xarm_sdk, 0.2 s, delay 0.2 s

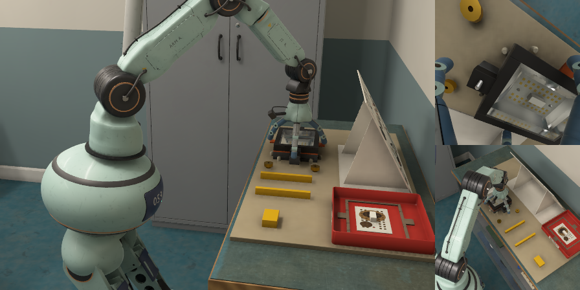R 437 314 51, 0 0 -100, 0 100 0, 142, tips 0 -95 138, 87 49 135, -87 49 135. Base. Camera 509 -1284 617, -19 92 -33, 98 20 1
arm.set_servo_cartesian([436.7, 314.2, 51.0, 179.9, -0.2, -179.9])
arm.set_gripper_position(850)
arm.move_thumb(0.0, -94.7, 138.3)
arm.move_index(87.0, 48.9, 134.9)
arm.move_middle(-87.1, 48.9, 134.9)
base.move(0.0, 0.0, 0.0)

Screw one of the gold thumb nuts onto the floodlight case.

arm.set_servo_cartesian([436.7, 314.3, 54.1, 179.9, -0.2, -179.9])
arm.move_thumb(0.0, -95.9, 137.4)
arm.move_index(84.3, 48.1, 137.1)
arm.move_middle(-84.1, 48.7, 137.2)
